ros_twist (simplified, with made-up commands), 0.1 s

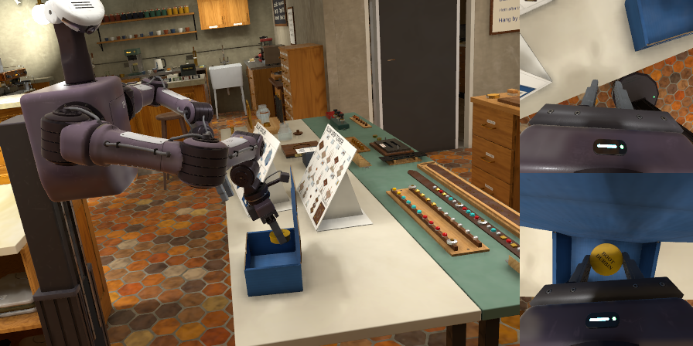R 505 -13 119, 34 4 -94, 13 -99 0, 56. L 361 243 161, 28 -13 -95, -42 -91 0, 30. Base. Camera 451 -1228 687, 2 95 -30, 99 -5 -11

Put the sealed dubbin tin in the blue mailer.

right_twist: {linear: {x: -0.006, y: -0.003, z: -0.177}, angular: {x: 0.00, y: 0.00, z: 0.00}}
right_gripper: {position: 0.052}
left_twist: {linear: {x: 0.000, y: 0.000, z: 0.000}, angular: {x: 0.00, y: 0.00, z: 0.00}}
left_gripper: {position: 0.030}
cmd_vel: {linear: {x: 0.000, y: 0.000}, angular: {z: 0.00}}
